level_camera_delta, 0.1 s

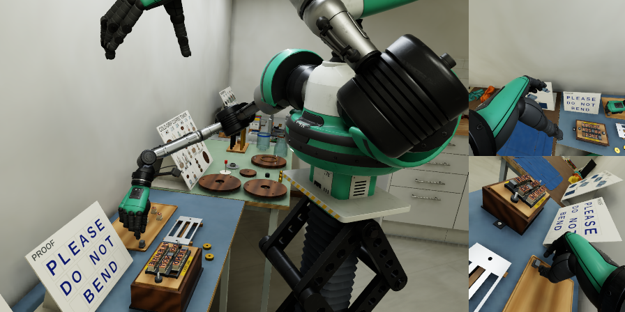R -249 557 926, 1 100 0, -13 0 -99, 10, tips 15 29 124, 15 65 126, 6 43 74, -10 40 66, -21 39 59. L -135 16 582, -12 94 33, 94 0 34, 96, tips 15 12 123, 21 -106 124, 4 -106 125, -13 -107 122, -28 -104 102. Base. Camera 611, 2 31 95, 100 -6 0

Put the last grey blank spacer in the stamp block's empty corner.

R501502500500500500499t500500500i500499500m500500500r500500500l500500500 L500500500 B500500500
